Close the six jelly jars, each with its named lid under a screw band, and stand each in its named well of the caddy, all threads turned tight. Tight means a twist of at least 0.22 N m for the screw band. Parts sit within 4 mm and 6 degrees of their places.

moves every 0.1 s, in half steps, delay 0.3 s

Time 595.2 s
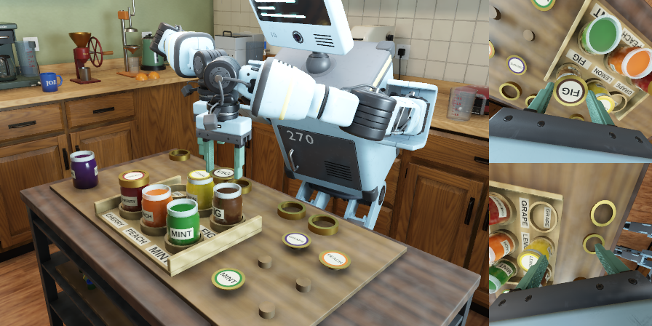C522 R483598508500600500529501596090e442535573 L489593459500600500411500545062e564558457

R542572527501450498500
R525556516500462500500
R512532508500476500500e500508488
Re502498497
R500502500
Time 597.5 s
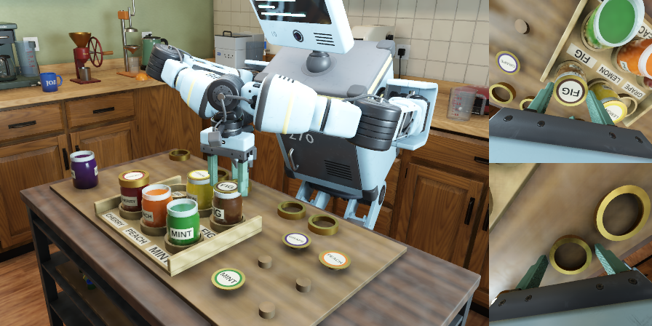C522 R496629516500600500476500597090e440548562 L491603462500600500411500545068e566562454

hold
hold
R500494500500484500500 L502486497
R500482500500456500500 L510460492
R499472494500428500500 L531450478500498500503
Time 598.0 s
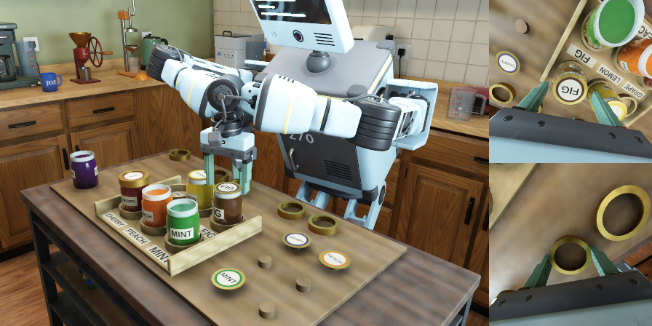C522 R496629516500600500476500597071e440548562 L491603462500600500411500545082e566562454

R498464489500406500500 L563460458500492500500
R499458483500396500500e499494504 L586482441501486498500e585486462
R499452476500396500500e504492501 L598496435501480498500e598480459
R496450469500398500500e507496493 L599512436503478499500e603492462
R495450463500396500500e509496487 L595536438503476499500
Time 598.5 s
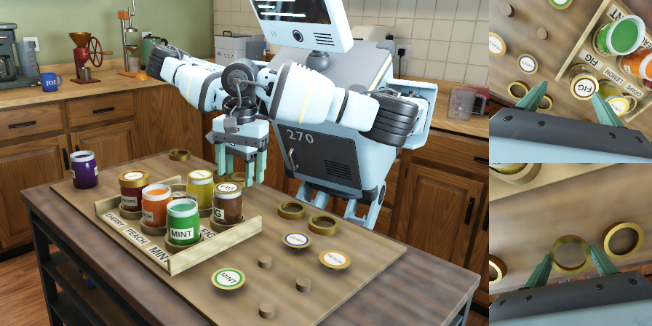C522 R496621514500600500418500558071e440548563 L503594453500600500408500540085e578558449

R496454459500398500500 L592558440504476498500
R495456453500396500500 L592564440504476498500
R496460452500396500500 L588560443503476499500
R493464448500398500500e516502472 L583558446501476498500
R494468446498398499500 L573554454501478498500
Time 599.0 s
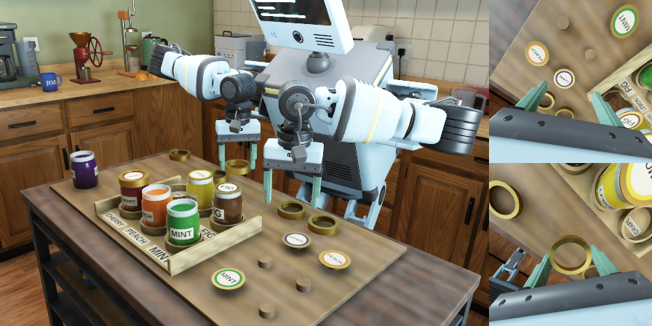C522 R495607504500600500407500464071e442548559 L530604436500600503402500519085e605563441

R494472443497398501500 L551546466503482499500
R492478442499400502500 L528538480502488501500e528514501
R492480442500402500500 L511524490500494500500e513502502
R494484443500402500500
R495486442497400501500
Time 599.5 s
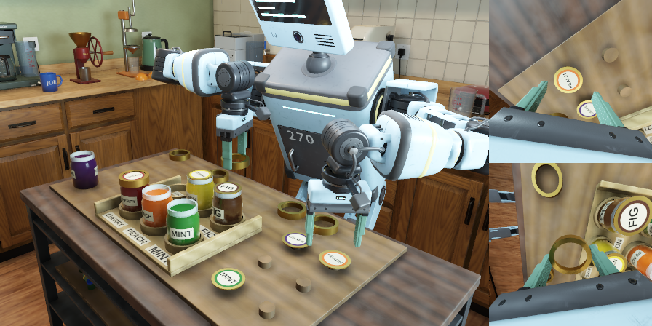C522 R493598487500600500485500401071e447550550 L547619425500600505400500500085e621570441

R493490441499400502500
R493490441499402502500e535502465
R495494449500402500500
R495494456500402500500
R496496462500400500500
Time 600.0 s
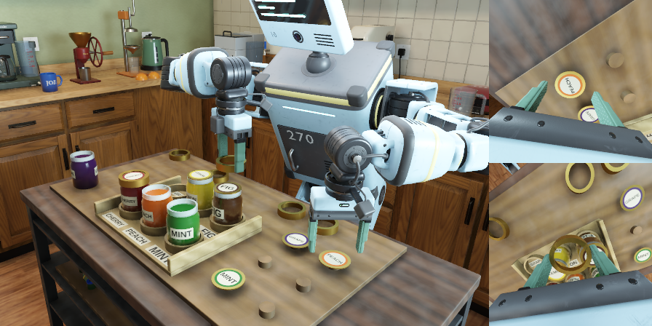C522 R492595473500600500564500423071e455553540 L547619425500600505400500500085e621570441

R497496467497400501500
R498498475497412501500
R498498482500434500500
R499500490500466500500
hold
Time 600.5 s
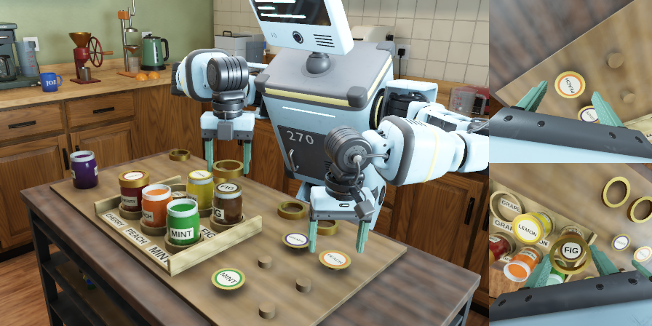C522 R490594463500600500600500504071e462556533 L547619425500600505400500500085e621570441

R499500502500498500500
hold
hold
R501516498 L502516501
R500532500 L502530501
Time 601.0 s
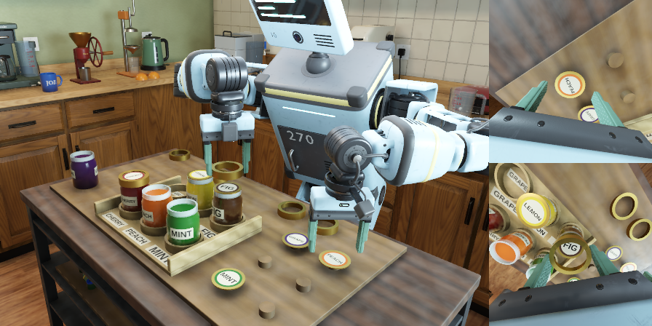C522 R490594462500600500598500519071e463556532 L547619425500600505400500500085e621570441

R500538500 L500532500
R500536500 L499522502
R500534500 L499512502
R500528500
hold
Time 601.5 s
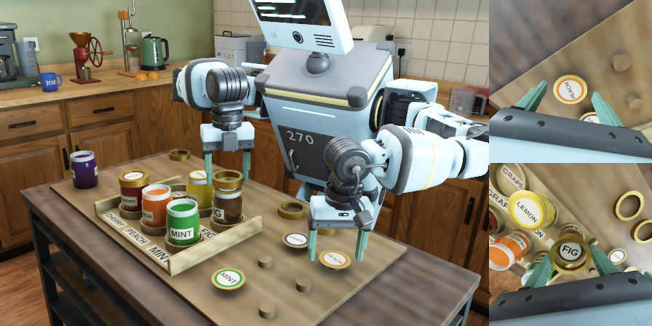C522 R490602462500600500598500519071e462560532 L547625425500600505400500500085e622573440

R500504500
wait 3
R500504500500548500500 L500500500500500500469
R500506500500598500500
R500508500500616500500e502492501
R500508500500618500500e501488503
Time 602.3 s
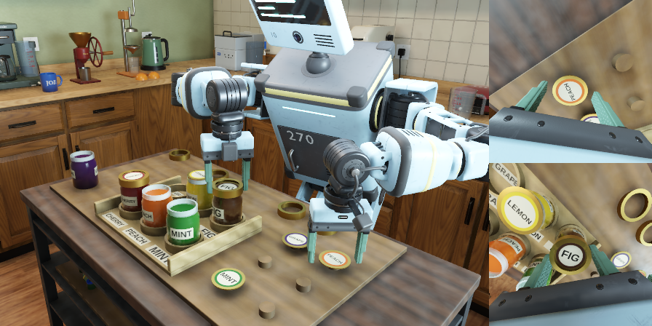C522 R490605462500600500599500515070e461562532 L547626425500600505400500500085e622573440

R500508500500618500500
R500508500500616500500
R501508498501616498500
R501508498501618498500 L498496499
R501508498500618500500 L489476498
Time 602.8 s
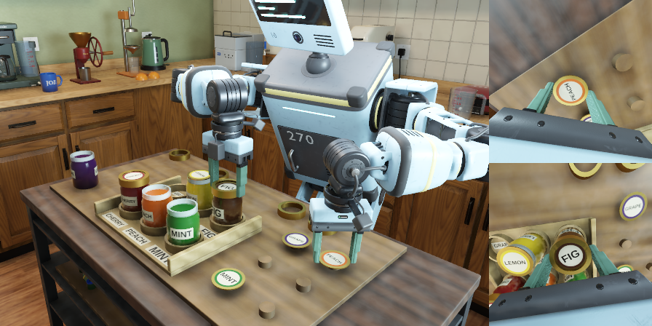C522 R490605462500600500559500419070e461559533 L547626425500600505400500500062e622573440

R500508500500616500500 L474452495
R500508500500616500500 L448434492e448466499
R501508498501618498500 L423424490e418458501
R501508498501618498500 L407424489e397458507
R500510500500616500500 L402432489
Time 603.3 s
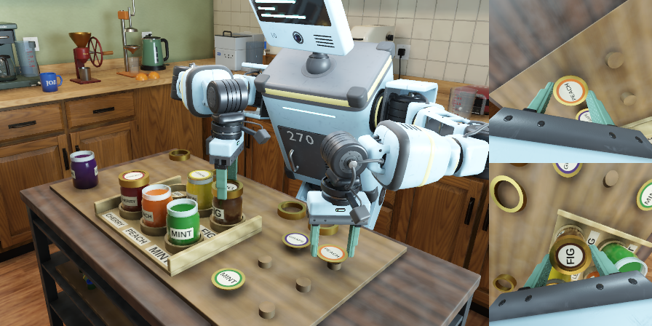C522 R490605462500600500455500411070e461557533 L543618425500600505400500500062e615569440

R500510500500616500500 L404434485
R500510500501618498500 L414444489
R500510500501618498500 L432456491
R500510500501618498500e503490499 L454472494
R500510500501618498500e503484502 L477486495
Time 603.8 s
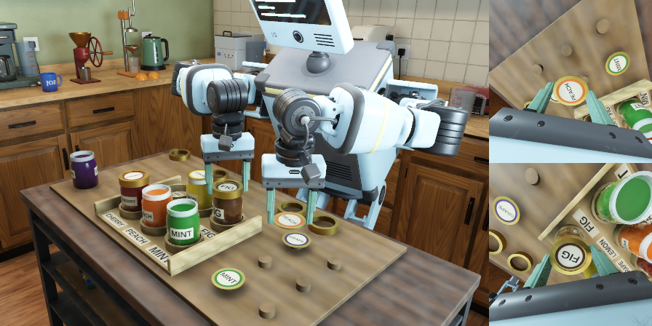C522 R490605462500600500400500500070e462555533 L518599422500600506400500500062e586559446

R500510500500618500500e503486502
R500510500500618500500
R500510500501616498500
R500510500501616498500
R500510500501618498500
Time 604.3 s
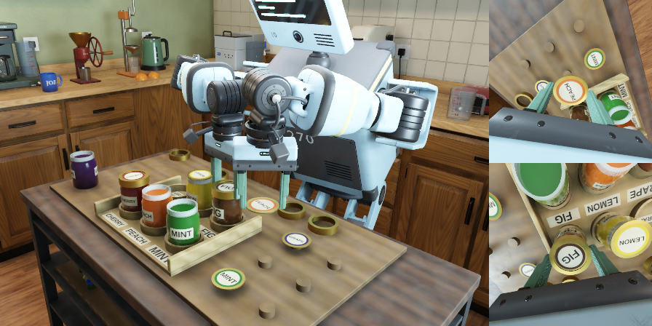C522 R490606462500600499456500590070e463551534 L510593421500600505400500500062e577557449

R500510500501618498500
R499510502502610501500
R499510502502568501500
R499510502503524499511
hold
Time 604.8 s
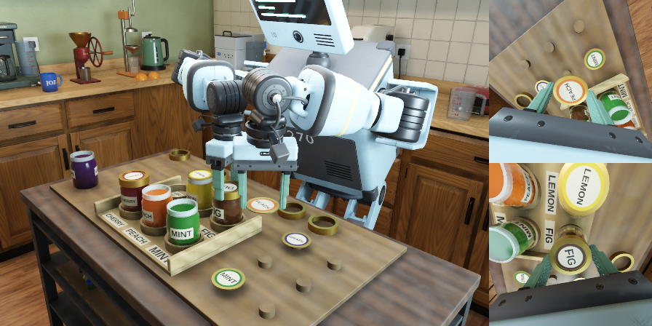C522 R490606462500600499560500580070e464548534 L510593421500600505400500500062e577557449

hold
hold
R500498500500492500500
R500496500498450499500
R501494498498408499500
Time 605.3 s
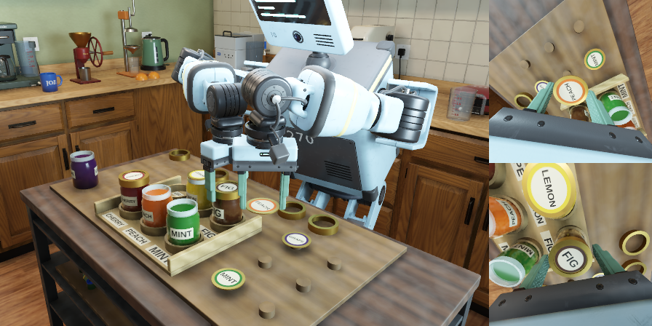C522 R490607462500600500575500566081e464548534 L509593421500600505400500500062e577557449

R500496500500390500500
R500494500499386502500
R500494500500384500500e498506499
R500496500500392500479
R501498498500434500500
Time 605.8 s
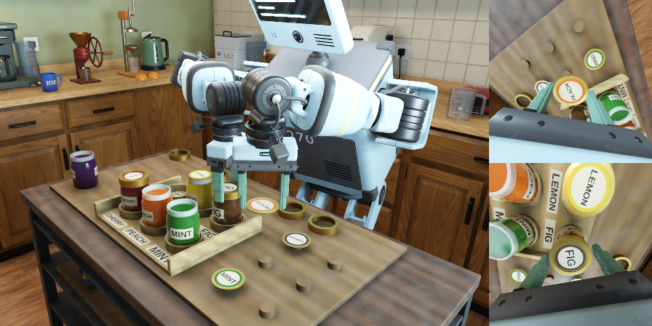C522 R490606462500600500515500599081e463551534 L509593421500600505400500500062e577557449

R500500500500476500500
hold
R500502500500510500500
R497508501500550500500
R494516501500592500500
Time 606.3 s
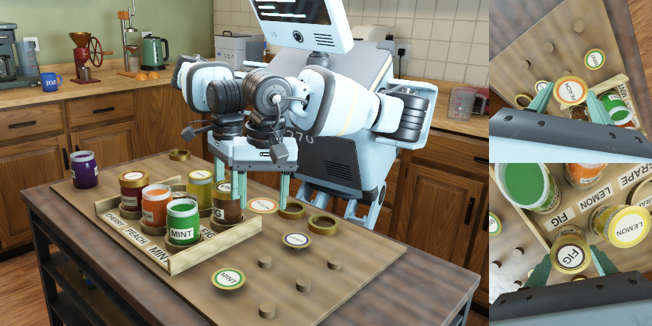C522 R490605462500600500453500588071e463552534 L509593421500600505400500500062e578557449

R494520501500614500500
R493522503502618501500
R493522503502618501500
R496520502503610499500e507486500
R497516501500570500500e504490501
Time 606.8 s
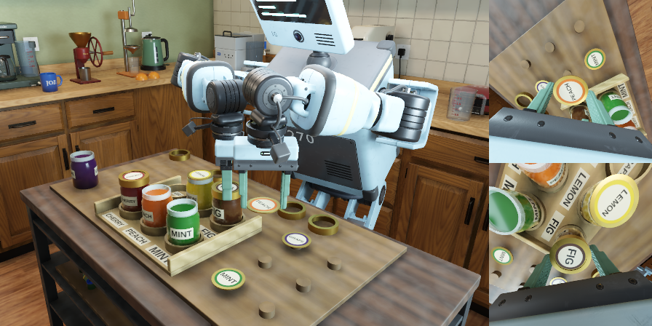C522 R490606462500600499520501598071e463550534 L510593421500600505400500500062e578557449

hold
R496514502502506501500
hold
hold
R498500499500500500500
